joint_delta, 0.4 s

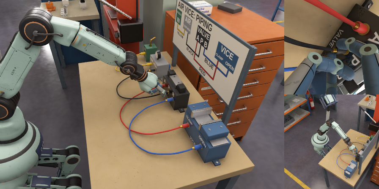R joints 5 20 94 16 17 -20, 649 -37 50, 60 2 -80, 80 2 60, 27, tips 0 28 102, 16 9 146, -15 9 146. Torso joints 106. Base. Camera 342 -771 711, 22 73 -64, 96 -28 1

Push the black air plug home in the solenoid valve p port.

R500499501500500500474t500500500i481491489m520489486 B500500500
